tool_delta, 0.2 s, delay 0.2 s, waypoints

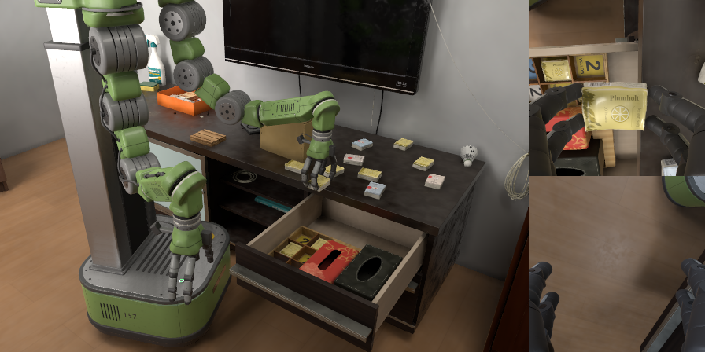R -170 726 854, 0 100 0, 24 0 97, 126, tips 18 -74 147, 18 74 147, -18 74 147, -18 -74 147. L 177 721 1321, -1 100 1, 65 -1 76, 65, tips 18 40 147, 18 -41 147, -18 -41 147, -18 41 147. Base. Camera 1271, 0 47 88, 100 0 0

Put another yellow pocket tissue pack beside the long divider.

R500500500500500500500 L493437552501499495498t500499500i500501500m500501500r500498500 B500500500
